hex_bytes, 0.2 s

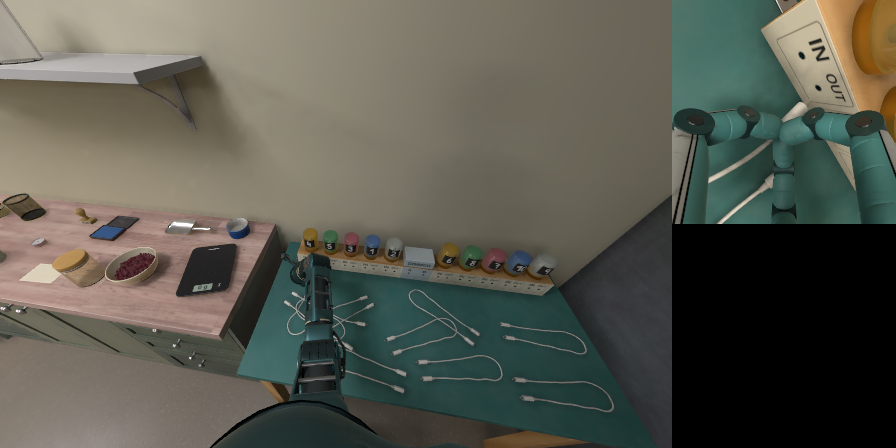R -97 759 542, 10 78 61, 92 -31 25, 0, tips 0 -10 137, 4 2 133, -9 5 137. Base. Head -23 43. Camera 801, 0 68 73, 100 0 0

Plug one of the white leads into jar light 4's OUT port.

8047FF80E80E80D801F8F800800800800800800800800800800800800800800
